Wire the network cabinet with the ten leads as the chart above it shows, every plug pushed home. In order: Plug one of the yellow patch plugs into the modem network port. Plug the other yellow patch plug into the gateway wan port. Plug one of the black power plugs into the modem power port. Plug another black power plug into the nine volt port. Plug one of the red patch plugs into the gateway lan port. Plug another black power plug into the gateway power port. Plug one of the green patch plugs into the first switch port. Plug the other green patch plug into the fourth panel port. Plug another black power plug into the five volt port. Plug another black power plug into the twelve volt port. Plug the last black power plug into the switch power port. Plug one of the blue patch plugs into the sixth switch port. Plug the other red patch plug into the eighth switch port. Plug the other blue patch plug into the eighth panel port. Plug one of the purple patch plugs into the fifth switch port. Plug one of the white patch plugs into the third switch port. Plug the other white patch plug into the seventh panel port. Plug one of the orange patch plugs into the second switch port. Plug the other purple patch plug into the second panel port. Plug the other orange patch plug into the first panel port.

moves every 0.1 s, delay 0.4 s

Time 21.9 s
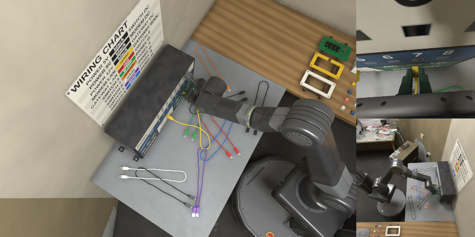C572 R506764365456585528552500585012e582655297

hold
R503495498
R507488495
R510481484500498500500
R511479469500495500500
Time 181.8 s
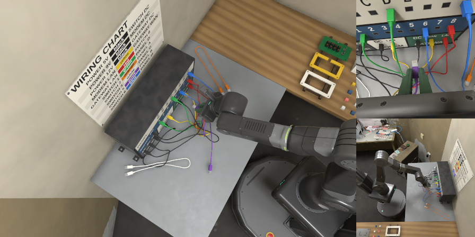C572 R516745342457586526553500585012e598638280

R485502510
R487501508
R493500504
hold
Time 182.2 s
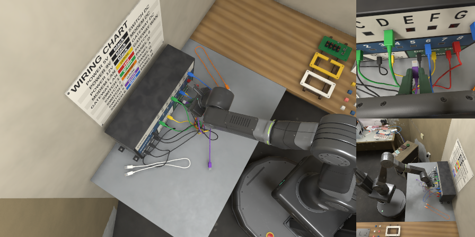C572 R506747348457586527553500585012e591643284

hold
hold
R498499502
R495498503
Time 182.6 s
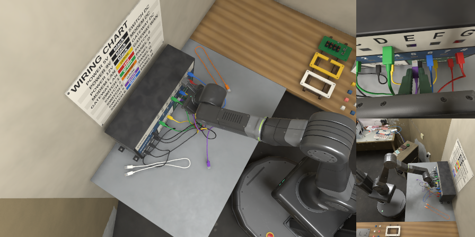C572 R503747350457586527553500585012e588645285

R494499504
R495499504
R494499504
R493499504
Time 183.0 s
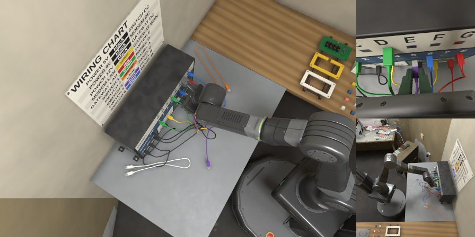C572 R502747350457586527553500585012e587646286

R492499505
R493499505
R492499505
R493499505
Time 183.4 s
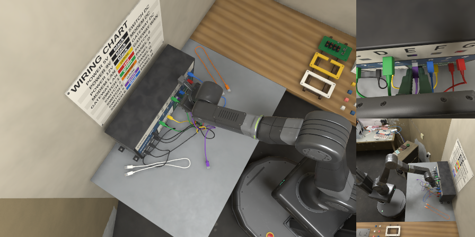C572 R499747352457586527553500585012e585648287

R494499504
hold
R498499501
R501499499
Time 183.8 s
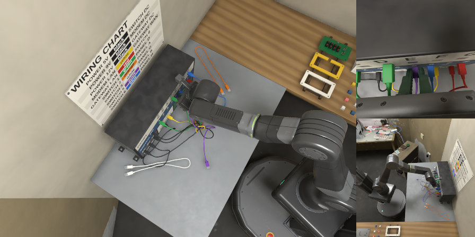C572 R498747353458587526553500585012e584649287

R502499499
hold
hold
hold
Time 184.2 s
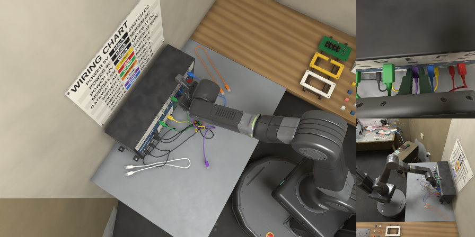C572 R498747353457586527553500585012e585648287

hold
R502499499
hold
hold
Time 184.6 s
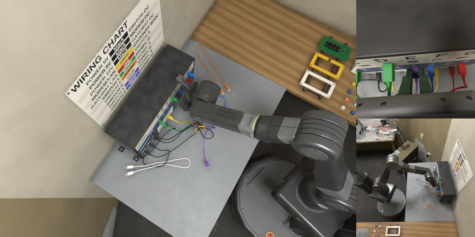C572 R498747353457586527553500585012e585648287

hold
R502499498500500500511
hold
hold
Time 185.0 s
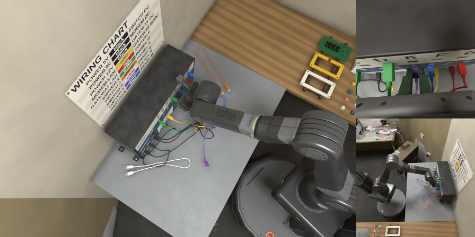C572 R498747353457586527553500585012e585648287

hold
hold
hold
R503495499
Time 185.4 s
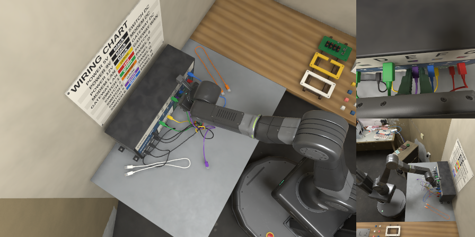C572 R498747352457586527553500585023e585648287

R507487497
R513476493500500500503
R519464489
R517461480
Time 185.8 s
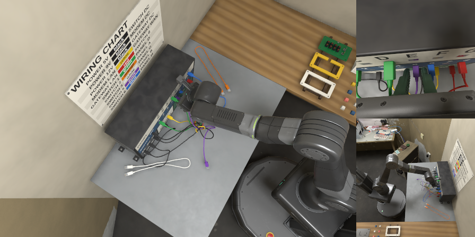C572 R499747352457586527553500585023e586648286

R509465468
R498476457501500500481
R487488450
R479498447502500501500
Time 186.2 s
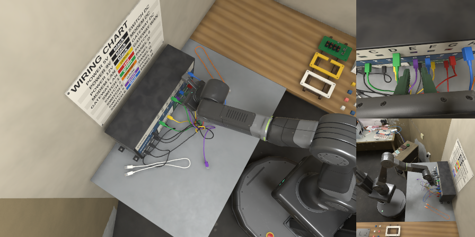C572 R505732345457586527553500585026e595640281

R476504447503499501500
R475507449504499502500
R473512451504499502500
R471517454504499501500
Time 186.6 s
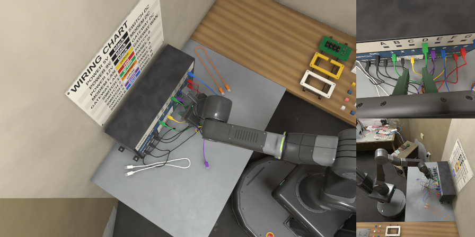C572 R500728327456585529553498585020e598637271

R470522457504499501500
R469526461503499502500
R468529464503499502500
R467531467503499502500
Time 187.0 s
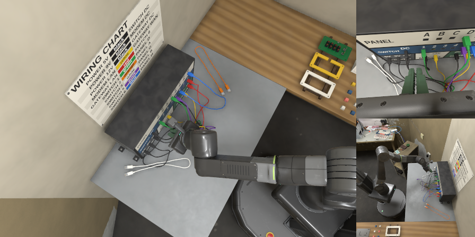C572 R486734303455582535552493585003e591640263

R467533468503499502500
R469533471
R470531474502500501500
R472528482
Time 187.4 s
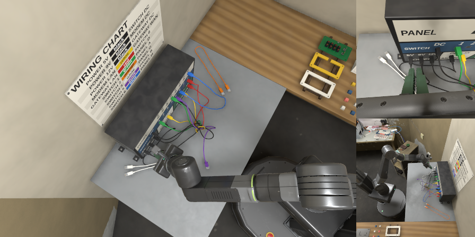C572 R473745290453580538552490585003e577649256

R475528492
R479524501500499501533
R484518505
R491510505
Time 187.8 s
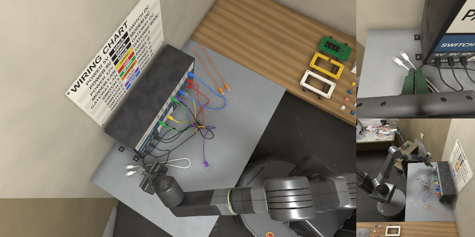C572 R459759279453578540552488585003e563662251

R497503503
R500499501500500500500
R501498500
hold
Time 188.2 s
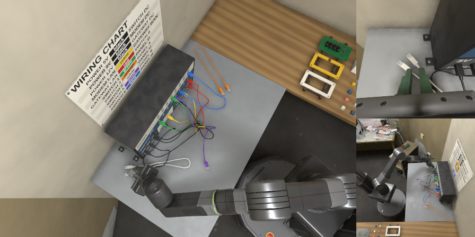C572 R452768280452578540551488585036e556671251

hold
hold
hold
hold
hold
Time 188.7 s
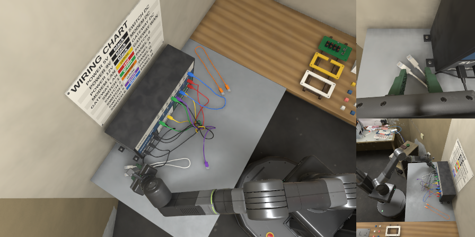C572 R452768280452578540551488585036e555671251

R501499501
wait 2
R501498500
R500498499500499500500
R499499498499496499500
R498500496498491498503
R496500495497484497500
R495500494497480496500
R496500495497481496500
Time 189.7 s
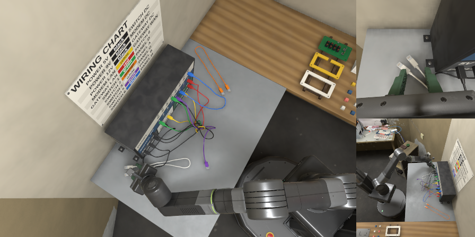C572 R451768280452578539550488586036e555671251

R498500495498483496500
R498500497498485496500
R498499497498485496500
R497500496498482495500
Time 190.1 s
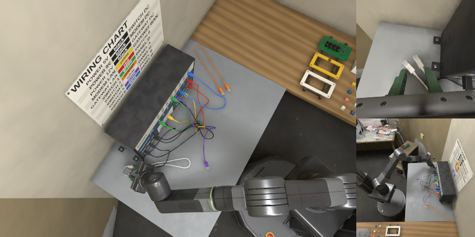C572 R449769278448582524528489595039e556671254

R496500494499479495503
R496500494499482496500
R497500495499488497500
R499499497500494499500
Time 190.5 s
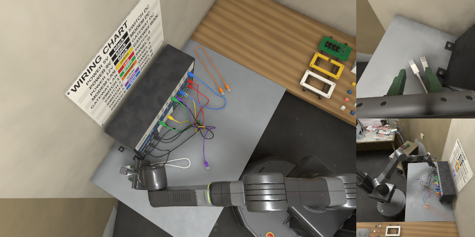C572 R448769277449586509504492600039e555672257

hold
R501498500500500500500
R501499500
hold
